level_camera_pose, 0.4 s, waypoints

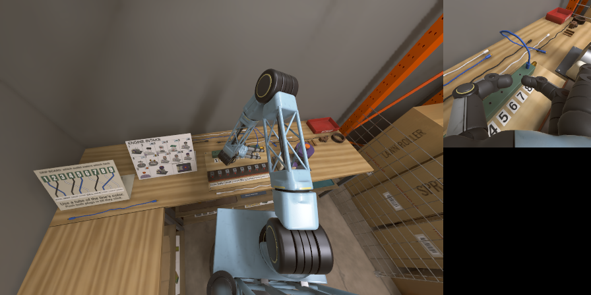R 188 862 672, 57 46 68, 76 0 -64, 15, tips 0 -21 158, 30 121 160, 0 18 161, -30 123 159. Base. Head 3 53. Camera 1004, 0 80 60, 100 0 0
R547716418557546568576500436015t500500500i500500500m500500500r500500500 B500500500 E500500

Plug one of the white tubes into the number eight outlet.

R536711401540579547577500436015i500504497r500502498
